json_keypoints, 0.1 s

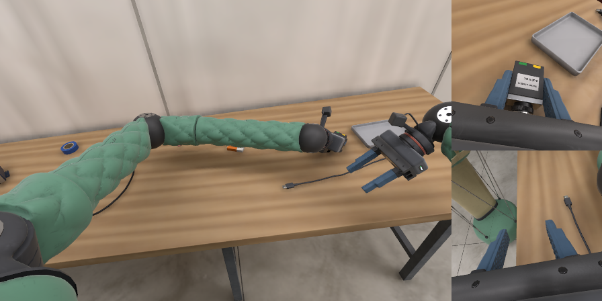R 703 -51 126, -63 51 -59, 63 78 0, 56. L 937 88 26, 84 -9 -54, -11 -99 0, 44. Camera 211 -117 607, 52 55 -65, 65 -75 -11
{"right": {"points": [778.0, -112.8, 196.5, 678.9, -80.6, 125.9, 726.8, -21.9, 126.1]}, "left": {"points": [837.0, 99.6, 90.5, 933.9, 56.8, 25.8, 940.9, 120.1, 25.8]}}

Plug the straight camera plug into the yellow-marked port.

{"right": {"points": [777.9, -112.7, 196.7, 678.8, -80.6, 126.1, 726.7, -21.9, 126.3]}, "left": {"points": [828.5, 108.7, 114.8, 924.6, 69.5, 49.9, 932.0, 116.9, 50.0]}}
